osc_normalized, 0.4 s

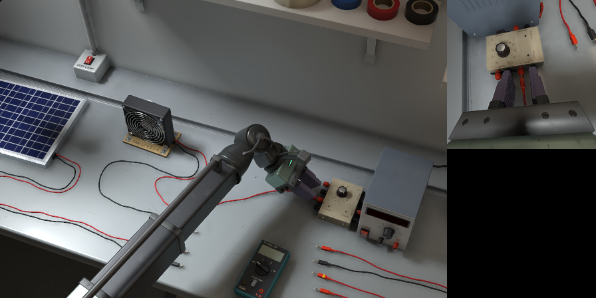R 757 -359 50, -5 -80 -60, -100 7 0, 26. Base. Camera -148 -539 1367, 57 25 -79, 35 -94 -4

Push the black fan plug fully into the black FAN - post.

[-0.250, 0.384, 0.117, -0.179, 0.014, -0.022, 0.44, 0.000, 0.000, 0.000]
